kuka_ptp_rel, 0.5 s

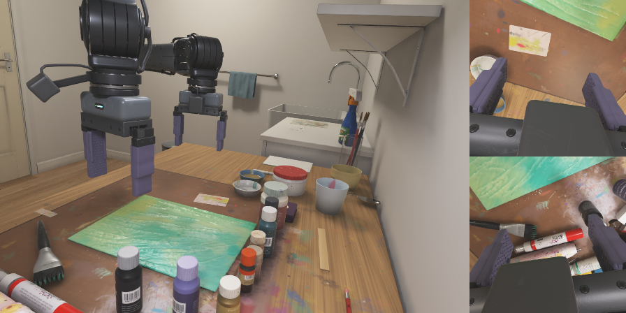R joints 83 28 -116 72 -60 3 59, 549 -232 165, 0 0 -100, 98 -21 0, 94. L joints 24 -9 -13 71 -25 -98 -40, 538 60 156, 0 0 -100, -98 -18 0, 94. Torso joints 638. Base. Camera 841 -559 332, -30 91 -29, 94 34 8

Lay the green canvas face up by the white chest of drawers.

R: PTP_REL {A1 0.95, A2 0.55, A3 -1.69, A4 0.91, A5 1.06, A6 0.74, A7 -9.04}
L: PTP_REL {A1 3.43, A2 -1.53, A3 -0.15, A4 -4.67, A5 -3.29, A6 0.87, A7 -5.34}
